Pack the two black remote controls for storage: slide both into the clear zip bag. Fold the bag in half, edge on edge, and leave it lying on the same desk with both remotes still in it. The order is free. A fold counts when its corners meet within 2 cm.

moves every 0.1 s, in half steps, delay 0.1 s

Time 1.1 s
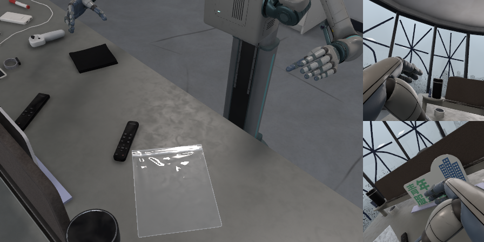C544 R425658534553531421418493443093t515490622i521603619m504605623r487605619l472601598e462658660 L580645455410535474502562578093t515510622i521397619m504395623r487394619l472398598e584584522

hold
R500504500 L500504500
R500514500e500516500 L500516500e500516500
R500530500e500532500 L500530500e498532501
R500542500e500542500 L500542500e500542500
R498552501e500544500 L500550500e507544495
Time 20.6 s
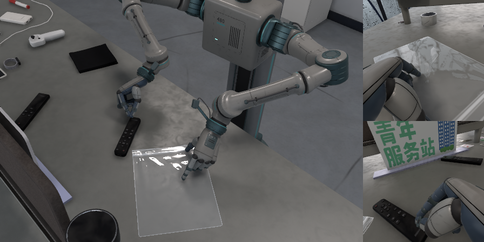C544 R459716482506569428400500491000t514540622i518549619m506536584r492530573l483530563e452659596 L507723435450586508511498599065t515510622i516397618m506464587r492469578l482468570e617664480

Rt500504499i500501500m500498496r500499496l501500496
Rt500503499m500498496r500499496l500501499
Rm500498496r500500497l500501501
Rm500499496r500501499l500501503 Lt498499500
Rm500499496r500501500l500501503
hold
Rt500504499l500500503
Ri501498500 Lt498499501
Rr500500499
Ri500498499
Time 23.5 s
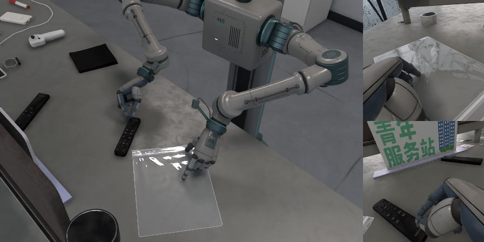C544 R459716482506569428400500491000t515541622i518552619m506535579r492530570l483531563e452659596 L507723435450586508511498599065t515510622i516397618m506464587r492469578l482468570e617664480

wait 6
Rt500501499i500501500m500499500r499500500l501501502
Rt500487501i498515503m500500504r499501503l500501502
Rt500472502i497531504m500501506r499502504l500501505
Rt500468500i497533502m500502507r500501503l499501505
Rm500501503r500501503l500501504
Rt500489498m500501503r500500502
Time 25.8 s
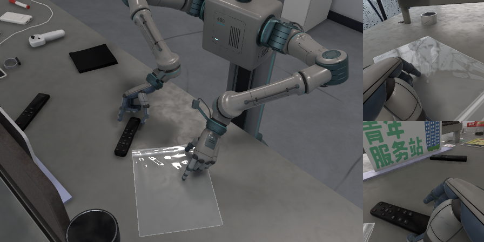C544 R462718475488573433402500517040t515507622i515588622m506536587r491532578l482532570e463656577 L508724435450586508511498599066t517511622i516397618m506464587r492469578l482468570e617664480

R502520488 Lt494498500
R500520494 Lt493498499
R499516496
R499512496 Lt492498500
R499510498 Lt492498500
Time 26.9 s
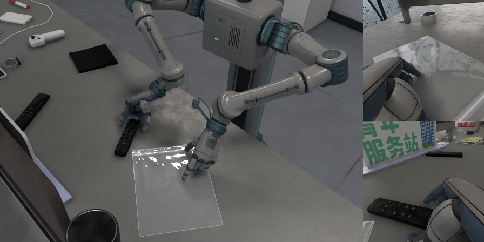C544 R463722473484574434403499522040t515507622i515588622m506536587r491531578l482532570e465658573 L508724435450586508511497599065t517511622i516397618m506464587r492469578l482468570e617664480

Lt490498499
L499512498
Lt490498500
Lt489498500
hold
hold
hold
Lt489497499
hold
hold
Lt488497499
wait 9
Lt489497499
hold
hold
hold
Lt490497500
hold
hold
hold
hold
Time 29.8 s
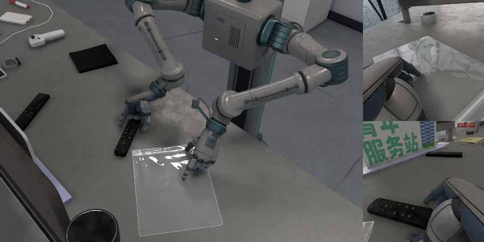C544 R463722473484574434403499522040t515507622i515588622m506536587r491531578l482532570e465658573 L507724435450586508511497599065t515511621i516397618m506464587r492469578l482468570e616664480

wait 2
R499508498503500497500
R499508498507500497500 Lt491497499
R499508496507500497500
R497508497507500497500
R497506499 Lt491497500
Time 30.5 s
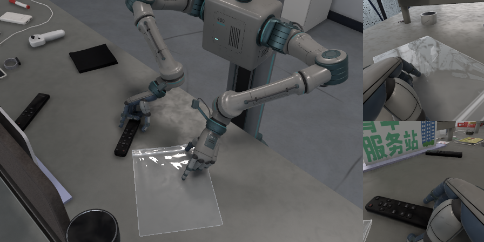C544 R463723473486578439403500522040t515507622i515588622m506536587r491531578l482532570e465658573 L507724435450586508511497599066t515511621i516397618m506464587r492469578l482468570e616664480

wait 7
Lt492497500
hold
Rr499500499
hold
hold
hold
hold
Rr501500500
hold
Lt492497500
hold
hold
hold
hold
Lt493497500
hold
hold
hold
R499502498
Rt500504500i500496500
R500502500
Rt500503500i500496500 L499512498496500500500
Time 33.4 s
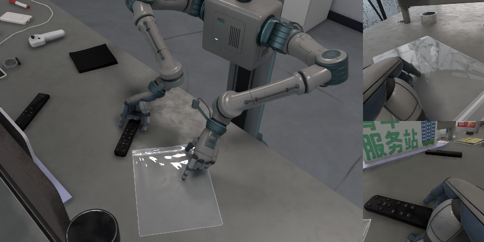C544 R463723474486578439403500522036t515510622i515585623m506536587r492531578l481532570e465658573 L507724435450586508511497599065t516511621i516397618m506464587r492469578l482468570e617664480

R499502498i500492500
Rt500501500i500491500
Rt500501500
Rt500503500i500494500 Lt493497500
Rt500504500
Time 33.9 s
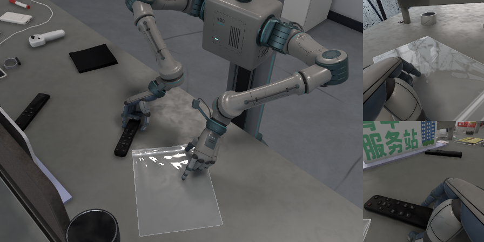C544 R463723474486578439403500522028t515512622i515575623m506536587r492531578l482532570e465658573 L507724435450586508511498599065t516511621i516397618m506464587r492469578l482468570e617664480

Rt500504500
Rt500504500
Rt500504500i499498500
Rt500504500i500498500 Lt494497500
Rt500504500
Rt500505500
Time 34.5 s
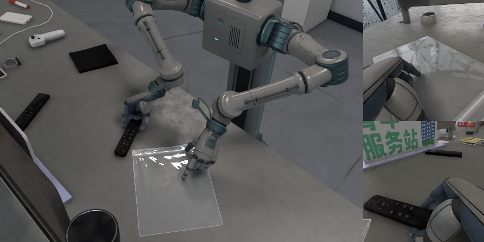C544 R463723474486578439403500522020t515519622i515572623m506536587r492531578l482532570e465658573 L507724435450586508511497599066t516511621i516397618m506464587r492469578l482468570e617664480

Rt501507499i501496500m500500499
Rt502520495i502481497m500499496r500499496l501499497
Rt503531488i504468490m500498496l502499496
Rt503533487i505465488m500498496r500499496
Rt504535486i507463487m500498496r500499496l502500496
Rm500498496r500499496l502500496
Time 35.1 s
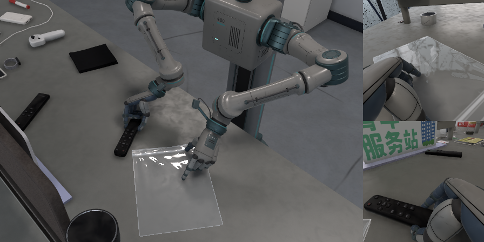C544 R463723474486578439403500522016t515522622i515570623m506534583r492530574l483531566e465658573 L507724435450586508511497599065t516511621i516397618m506464587r492469578l482468570e617664480

Rm500499496r500499496
Rt504536485m500499496r500499496l501499496
Rm500499496r500499496l500499496
Rm500499496r500499496
Rm500499496r500499496l500500498
Rm500499496r500500496l500501498
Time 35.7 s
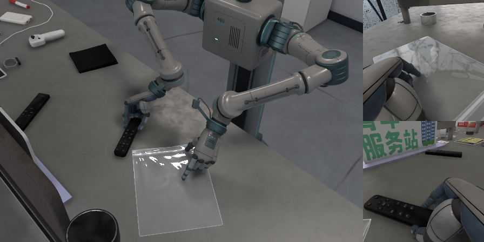C544 R463723474486578439403500522014t515522622i515570623m507532574r492528567l483530558e465658573 L507724435450586508511497599065t516511621i516397618m506464587r492469578l482468570e617664480

hold
Rm500500497r500500497
R499504496
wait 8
R500500500
R499496503
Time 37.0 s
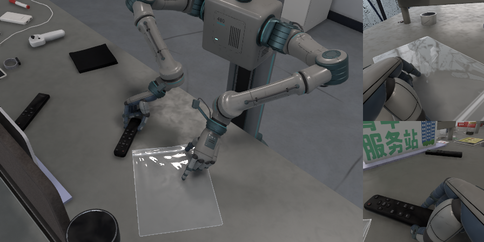C544 R463723474486578439403500522014t515522622i515571623m507532571r492528565l483531557e465658573 L507724435450586508511498599065t516511621i516397618m506464587r492469578l482468570e617664480

R500490506498500501500t503535486m500500499r500501498
R502484510496498501500 Lt494496500
R501482514496496501500 L503510501496498500500
R499484520497492499500 L507510506496496500500
R501490523497486499500 L511512511497492499500t494497500
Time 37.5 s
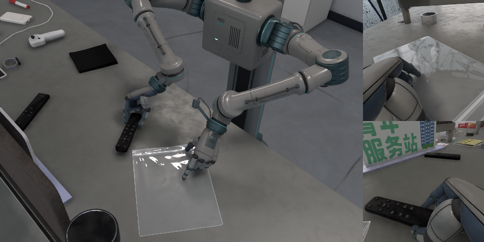C544 R463719477488577437402500519014t514522622i515571623m507532570r492529564l483531557e463655578 L508724436450586507510498599064t517509622i516397618m506464587r492469578l482468570e617664480

R499494524498482501500 L516512518497490499500
R497498525500478500500 L520510522497488499500
R496502527500476500500 L523510525497486499500t492499500
R497504529500476500500 L526510526497486497500
R496504527500474500500e472516559 L526510528497486497500
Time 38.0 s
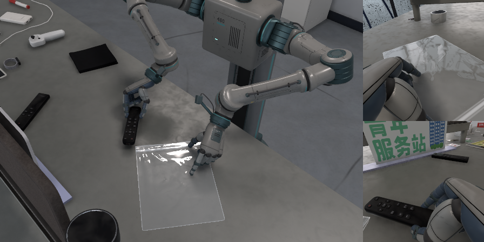C544 R463718485501576435400500499014t514522622i515570623m507532570r492529564l483531557e456655591 L513724441449586501498498600063t518508622i516397618m506464587r492469578l482468570e622664482

R496504527500474500500e474518560 L527510530497486499500t491499500
R496504527500474500500e479514560 L524512529497486499500
R498502527500474500500e482516559 L523512525497486499500
R498502527502476499500e485518555 L520510522497488497500
R496504523502478499500e489518548 L515510516499492496500t490498499
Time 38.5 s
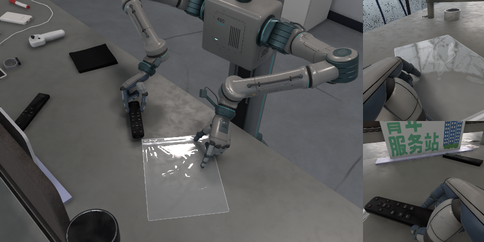C544 R463719493516577438403500475014t514522622i515570623m507532570r492529564l483531557e450660607 L520724448449586494485498599064t518509622i516397618m506464587r492469578l482468570e626664483

R497502519500482500500e492512540 L508512510499496496500
R497502514500488500500 L504512505
R499502509500492500500
L503510501497500499500
Lt489498500
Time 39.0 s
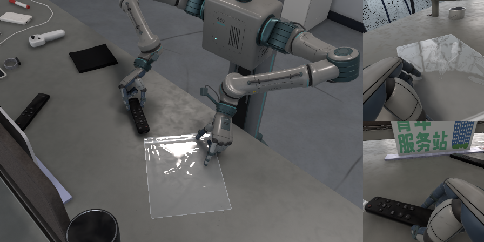C544 R463719496522577440406500465014t514522622i515570623m507532570r492529564l483531557e449662613 L521724449450586494483498599063t518509621i516397618m506464587r492469578l482468570e626664483

L500510500
hold
hold
hold
Lt489498499
hold
hold
hold
hold
hold
hold
Lt489498500
hold
Lt488497500
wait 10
Lt489498499
hold
hold
hold
hold
Lt489497500
hold
hold
hold
hold
hold
hold
hold
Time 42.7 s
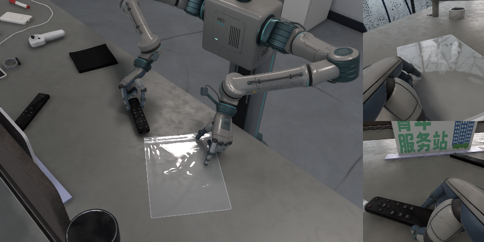C544 R463719496522577440406500465014t514522622i515570623m507532570r492529564l483531557e449662614 L521724449449586494483497599063t517509622i516397618m506464587r492469578l482468570e626664483

hold
hold
hold
Lt488497499
hold
hold
hold
hold
hold
hold
Lt489497500
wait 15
Lt489497499
hold
R500500500 L500510500t495489500i499510500
R503500501500502500500 L502504499t498486499i500522491
R507500506500506500500 L500496500497500497500t498486498i501523487
R513500510500512500500 L496484501496500495500t498488492i502516487
R517500515500516500500 L487472505494500491500t499489487i501504493
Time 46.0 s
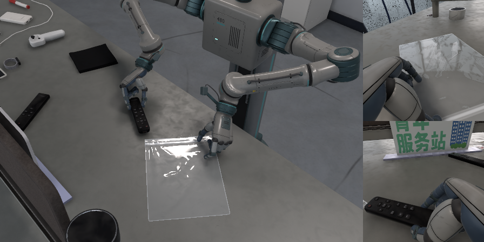C544 R464719497520577439405500468014t514522622i515570623m507532570r492529564l483531557e449661614 L521723449451587493483498599039t516495620i516419610m506464587r492469578l482468570e626664483

R520498518500518500500 L477468511495500487500t501489487i500502497
R521498522500520500500 L465472516494500479500t500495492i500501499
R523500521500522500500 L454478518491500471500t501495496
R525500520500522500500 L445482524489498468500t500498499i500502500r500500499e393446502
R523500521502522499500t505535486 L442486527490498465500t500494499i500506499m500501497r500501497l501500498
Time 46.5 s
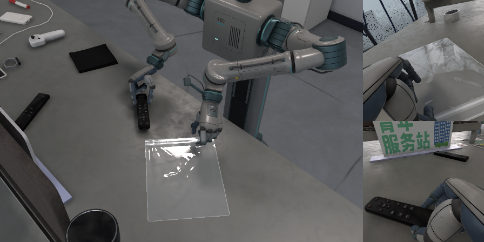C544 R470719503508577436401500488014t514522622i515570623m507532570r492529564l483531557e451656608 L512715453471595486483509598024t516482606i517423605m506464587r492469578l482468570e606650483

R523498519502520499500 L442488527490498465500t500498500i500502500m500499500r500500499l500499500
R522500517500518500500 L442490527490500465500t500499499i500499500m500499500
R516500513500514500500 L446496526490500470500r500500501
R510500509501510502500 L449504524493500477500m500500501l501500501
R507500506500506500500 L455514522496500484500
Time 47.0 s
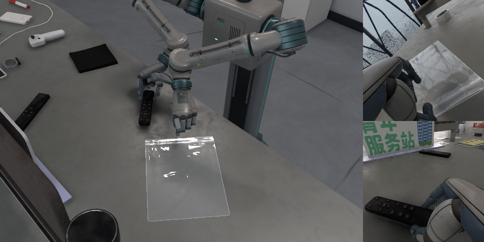C544 R474719507498577436400500503014t515522622i515570623m507532570r492529564l483531557e454652601 L498714460499598478487522597022t516480605i517424605m506463586r492469578l481467570e577642490

L461522520499500492500
L466528518501500497500
L475530512502500499500
L483530507503500501500
L493526503503500501500
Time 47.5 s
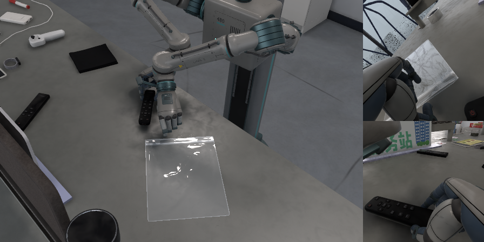C544 R474719507497577436400500504014t515522622i515570623m507532570r492529564l483531557e454652601 L490721464503598479487522597022t516480605i517424605m506464587r492469578l482468571e566646493

L498522501
L499518498
L499516498
L499512498
L500508500
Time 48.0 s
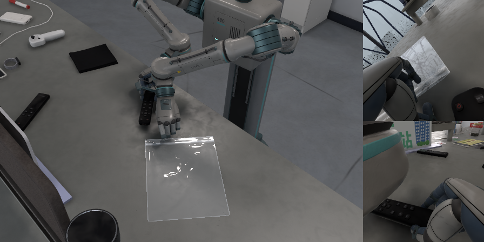C544 R474719507497577436400500504014t515522622i515570623m507532570r492529564l483531557e454652601 L489726464503598479488521597021t516480605i517424605m506464587r492469578l482468571e565649492

L502510499
L501510497502500499500t501501501
L501510497t501502501
hold
hold
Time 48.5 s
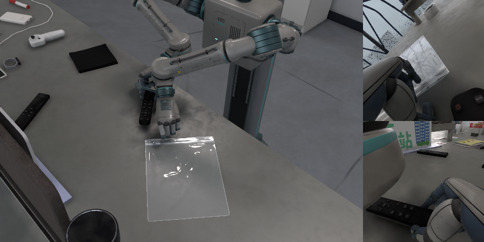C544 R475719507497577436400500504014t515522622i515570623m507532570r492529564l483531557e454652601 L489726464502598480488520597021t516480605i517424605m506464587r492469578l482468571e565649492

L501510497t502502501
L502510493
L502508488498502501500t502502501
R499500498 L503508481t502502501
L503508480499502498500
L502508478499502498500
